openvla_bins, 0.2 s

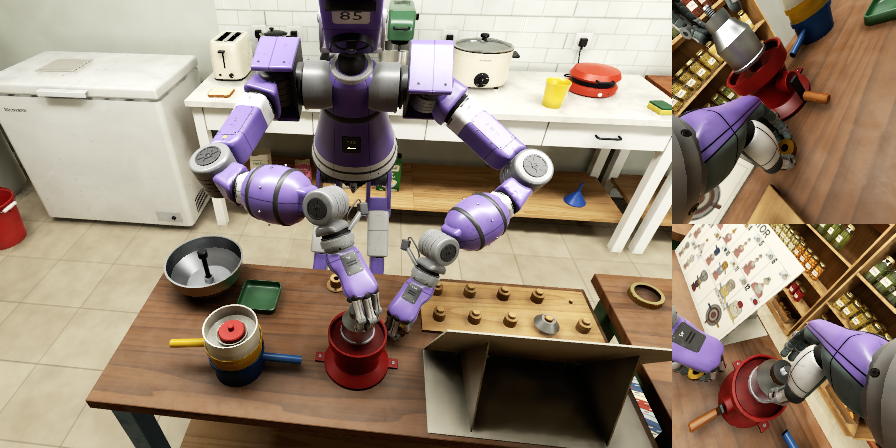R 47 170 837, 0 79 62, 49 54 -68, 56, tips 15 12 124, 21 82 125, 4 83 125, -13 83 122. L 150 248 999, 1 79 62, 65 -47 60, 23, tips 15 -26 124, 24 -63 125, 6 -65 125, -10 -43 55. Base. Camera 827, 0 -79 -62

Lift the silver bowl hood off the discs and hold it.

128 128 128 128 128 128 132 128 132 128 128 124 128 128 124 128 128 124 128 128 128 128 128 128 128 23 128 133 130 128 126 128 128 125 129 128 128 128 128 128 128
